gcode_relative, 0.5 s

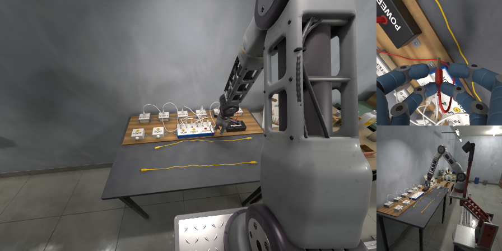R 762 -74 132, 34 -11 -93, -79 50 -35, 22, tips 18 -19 131, 18 19 130, -18 8 144, -18 -9 144. Base. Head -6 45. Camera 231 182 692, 71 -7 -70, -10 -100 0

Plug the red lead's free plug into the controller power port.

G91 G1 X14.7 Y13.1 Z6.0 A6.0 B-1.6 C-0.2 S22.4
